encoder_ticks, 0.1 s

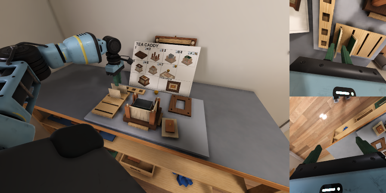R joints 154 39 -89 110 -56 102 -106, 401 -161 1139, 0 0 -100, 0 100 0, 110. L joints 140 70 -112 81 97 -89 121, 513 531 941, 0 0 -100, -93 -36 0, 22. Torso joints 378. Head 40 39. Camera 190 55 1290, 59 50 -64, 64 -77 0
3801,2496,1037,3294,1408,3209,843,110,3642,2841,779,2970,3154,1030,3425,22,378,2503,2497

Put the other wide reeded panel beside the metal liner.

3801,2496,1037,3294,1408,3209,843,110,3624,2843,778,2974,3150,1050,3426,22,378,2502,2497
